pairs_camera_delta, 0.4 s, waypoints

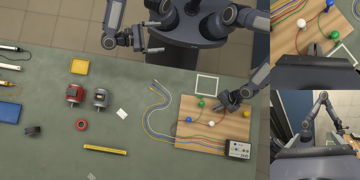R 109 -234 949, 99 -9 8, 10 98 -19, 110. L 442 99 1183, -41 44 80, -61 -79 12, 6. Base. Camera 2056, -1 -15 -99

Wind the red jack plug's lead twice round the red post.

R: position x=+0 y=+0 z=+0 rotation rx=-0.1 ry=+0.0 rz=+0.0 | L: position x=+51 y=+43 z=-9 rotation rx=+0.5 ry=+0.6 rz=-0.4 grip=-6 | base forward=+0 left=+0 turn_left=+0.0
